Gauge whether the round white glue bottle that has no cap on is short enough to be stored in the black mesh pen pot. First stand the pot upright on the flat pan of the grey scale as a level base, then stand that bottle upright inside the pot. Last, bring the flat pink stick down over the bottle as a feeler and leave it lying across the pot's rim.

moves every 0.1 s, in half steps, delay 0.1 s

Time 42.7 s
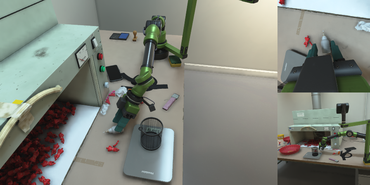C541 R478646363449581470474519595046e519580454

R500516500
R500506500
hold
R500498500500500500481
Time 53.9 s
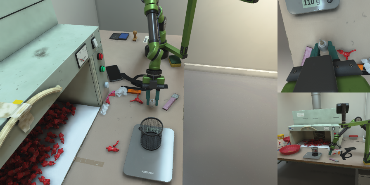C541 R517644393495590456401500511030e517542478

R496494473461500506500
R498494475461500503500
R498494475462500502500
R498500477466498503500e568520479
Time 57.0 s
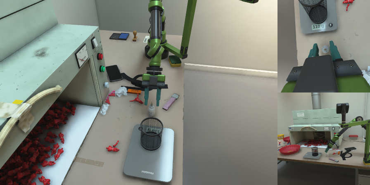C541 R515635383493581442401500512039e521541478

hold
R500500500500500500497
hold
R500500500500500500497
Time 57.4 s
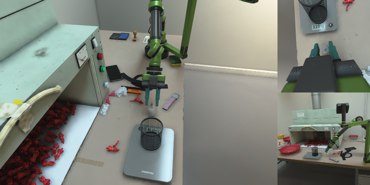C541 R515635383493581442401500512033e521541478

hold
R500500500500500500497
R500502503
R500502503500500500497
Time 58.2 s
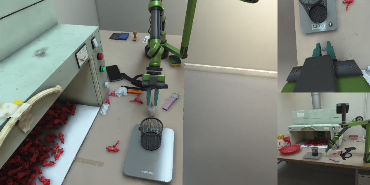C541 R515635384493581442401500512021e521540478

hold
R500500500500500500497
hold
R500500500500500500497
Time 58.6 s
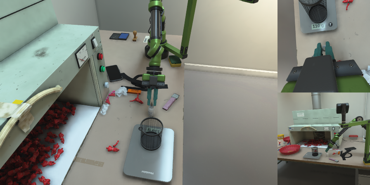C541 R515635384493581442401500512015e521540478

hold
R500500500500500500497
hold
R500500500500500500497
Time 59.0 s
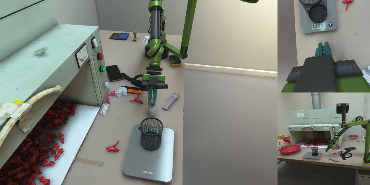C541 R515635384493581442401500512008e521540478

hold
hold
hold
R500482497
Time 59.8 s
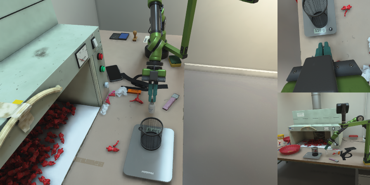C541 R515622379493581442401500512007e520539481

R495404441
R496412431500498500500
R496426421
R495458420
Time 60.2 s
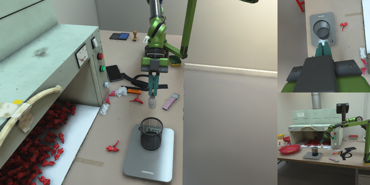C541 R514604365493582443401500511007e519545474

R495486422
R492500428
R493506440
R498510456
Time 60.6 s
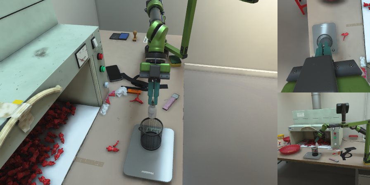C541 R513603350493582443401500511007e521564460

R499506476
hold
hold
hold
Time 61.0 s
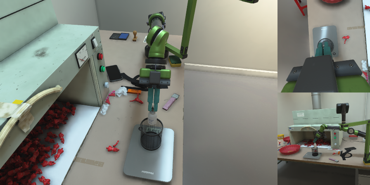C541 R513604347493581442401499511007e523571456

hold
hold
R498498499
hold
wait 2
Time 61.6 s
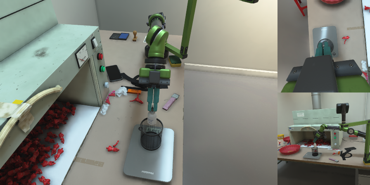C541 R513604347493581442401499511007e523572456

R500514497
R501532496
R500550494
R499558492
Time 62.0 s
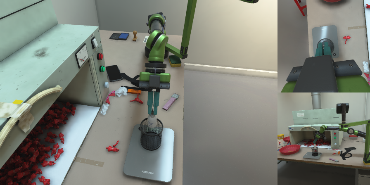C541 R513610346493581442401500511007e522571456

R498566490
R501564490
R500560494
R501552498
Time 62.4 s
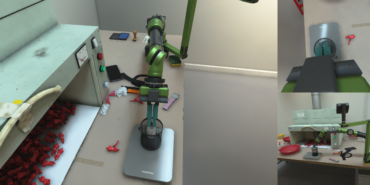C541 R513623344493581442401500511007e521576455

R500540500
R500526500
R498514499
hold
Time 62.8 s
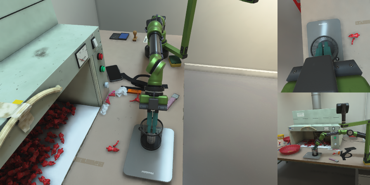C541 R513630344493581442401500511007e521577455

hold
hold
hold
hold
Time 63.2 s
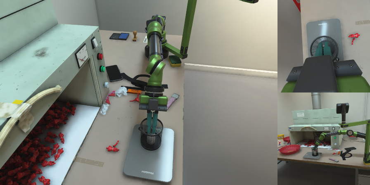C541 R513630344493581442401499511007e521577455

R502502501
hold
hold
R500502500501498498506
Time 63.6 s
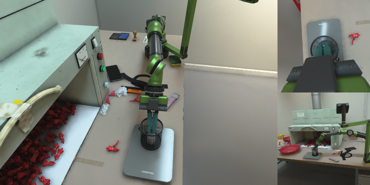C541 R513630344493581442401499511007e521576455

hold
R500502500500500500500
hold
hold
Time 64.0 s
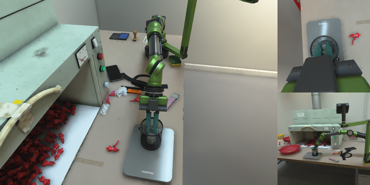C541 R513630344494582442401500510013e521577455

hold
R500482506
R501466511
R502446523
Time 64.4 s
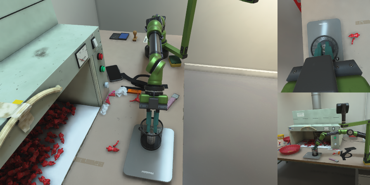C541 R513626345494581442401500510013e520573456

R504440535500502500531
R516452555501506498500
R529476574503510500500
R538500585503514500500
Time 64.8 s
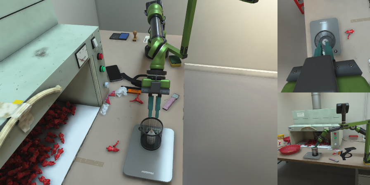C541 R516617356492582443401500515013e521554466

R546518588503516500500
R547528590504518498500
R547530590506520500500e545452546
R547530590506520500500e538462542
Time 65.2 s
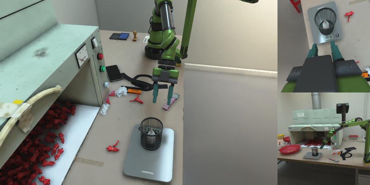C541 R526621375485583446404500527044e530541477

R547528590504520498500e529466540
R549528588504520498500e520472538
R549528588504522498500e514478533
R547532587504522498500e512484526
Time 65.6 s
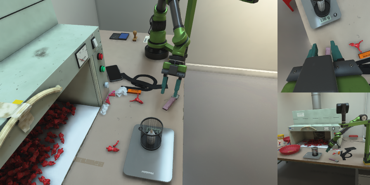C541 R536627394478584450409500541044e535534485

R544536581504522498500e509490518
R539546572504522498500e507500501
R531552560501522498500e506510487
R519552537501518498500e502516476
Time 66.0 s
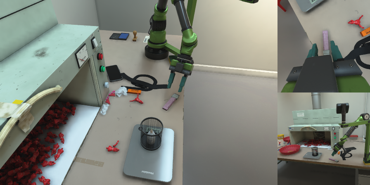C541 R544636410471585456416500555044e537534486

R507544516501512498500e496520471
R502526504e495514481
R500508500500504500500e498506493
hold
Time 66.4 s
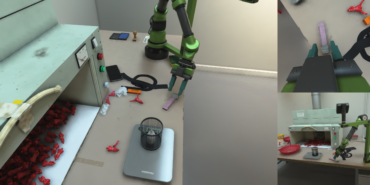C541 R545642412469585458420500560044e537536482

R500500500
hold
R495508496
R493518489e491514482
R489528483e482522472
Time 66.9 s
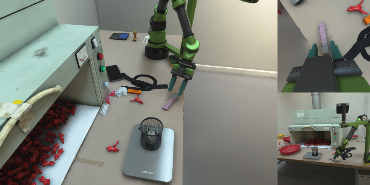C541 R544643411469585458420500560044e536538481

R484534479e479528466
R486532480e480526470
R490526487e487520478
R497514495e493510489
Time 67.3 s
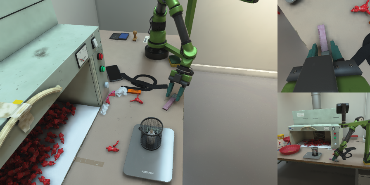C541 R542650407469585458420500560044e532543474

hold
R500500500
R500500500500500500476
hold
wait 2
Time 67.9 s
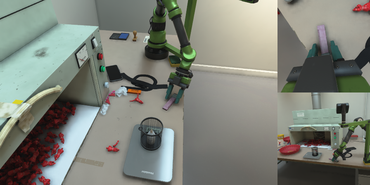C541 R542651407469585458420500560043e532543474

hold
hold
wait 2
R497484497500498500507
R496466492
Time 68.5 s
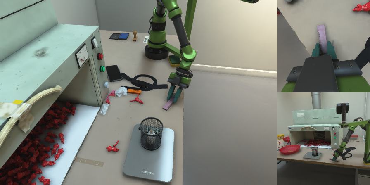C541 R542651407469585458420500560024e532543475

R489446475500494500500
R481434460500490500500
R474426447500486500500
R472426440500484500500
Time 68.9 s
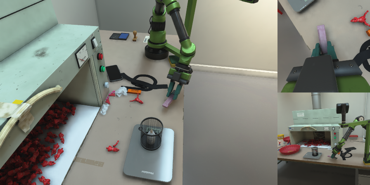C541 R539639401471585457417500555024e527539479

R468426436500482500500
R466428432500482500500
R464434428500480500500
R462444424499478502500
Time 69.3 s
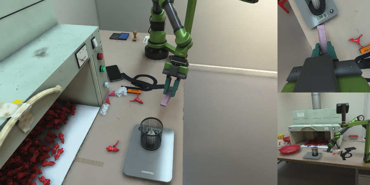C541 R532623387477586454410500544024e521540479

R460456417499476502500
R458468413499474502500
R458480410500472500500
R457492409499472502500
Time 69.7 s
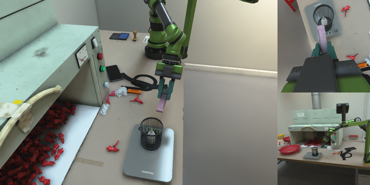C541 R523615369485586450404500528024e514551470

R460504417499476502500
R465510426497482500500
R472516443497488500500
R479518459499494502500
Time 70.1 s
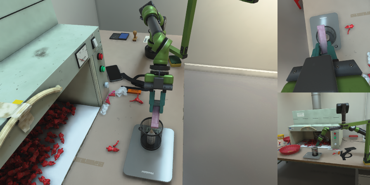C541 R515616352494586449401500513024e515569459

R488514477
R495506490
hold
hold
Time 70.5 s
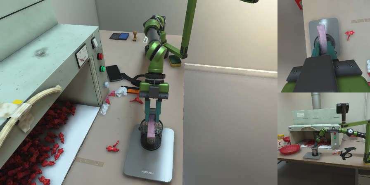C541 R513618348494585448401500511024e519576455

R500508500
R502518501
R502520501
R500514500
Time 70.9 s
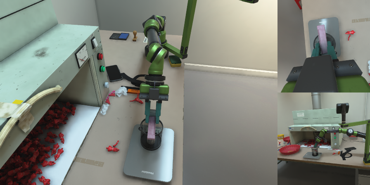C541 R513621348494585448401500511024e517576456

hold
R500504500
hold
hold
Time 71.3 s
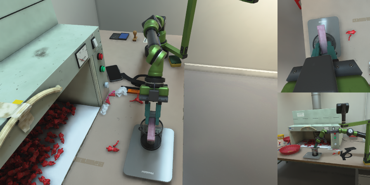C541 R513622348494585448401500511024e517576456

R500500500500498500518
hold
R500500500500500500500
hold
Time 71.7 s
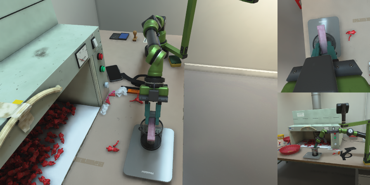C541 R513622348495585448401500510034e517576456

hold
hold
R500498500
R500488506
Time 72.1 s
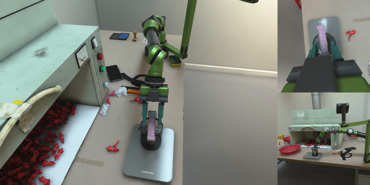C541 R513622348494585448401500510042e517576456

R503474515
R503458531503500500500
R504452548506500500500
R507452569511500499500e468426547
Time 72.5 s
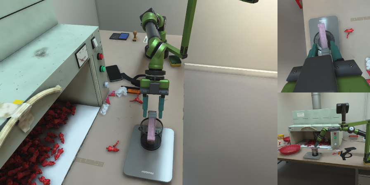C541 R514614354494586450401500510042e513565461

R508458583515500497500
R508462583517500499500
R508468575517500499500
R506476558513500498500
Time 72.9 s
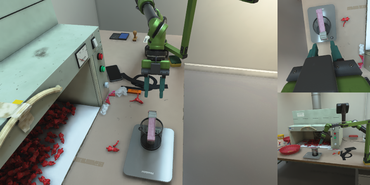C541 R516606371495591459401500511042e509551472

R505484541508500499500
R503492521506500500500
hold
hold
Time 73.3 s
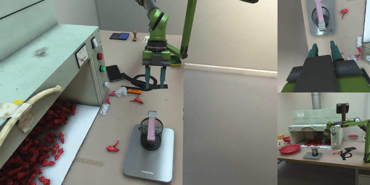C541 R516604377496593463401500511042e509547475

hold
hold
hold
hold
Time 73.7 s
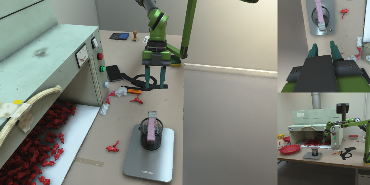C541 R516604377496593463401500511042e509548475

hold
hold
hold
hold
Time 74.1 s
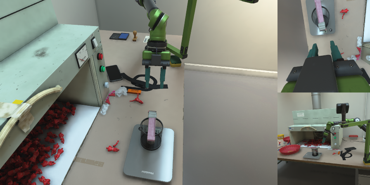C541 R516604377496593463401500511042e509548475

done
